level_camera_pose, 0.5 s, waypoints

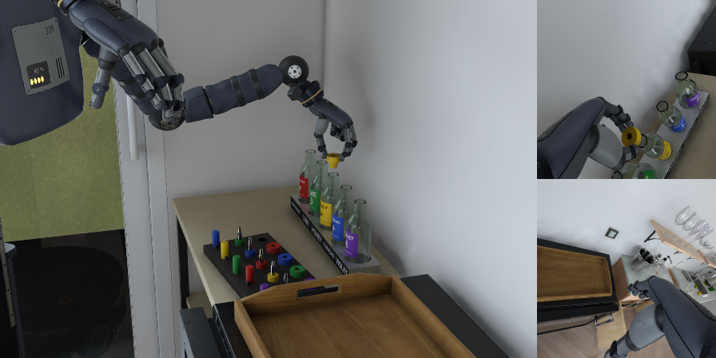R -168 254 913, 0 100 0, 93 0 -36, 96, tips 15 -12 123, 21 106 124, 4 106 125, -13 107 122, -28 104 102. L 157 591 1681, 0 100 0, -98 0 19, 26, tips 15 -25 124, 23 -66 126, 7 -66 125, -10 -42 56, -22 -41 51. Base. Camera 819, 0 36 93, 100 0 0
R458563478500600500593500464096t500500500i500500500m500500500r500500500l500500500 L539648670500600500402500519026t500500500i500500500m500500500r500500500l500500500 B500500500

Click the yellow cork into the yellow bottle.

L539649670500600500402500519011t504464485i498520493m498517492l501501500
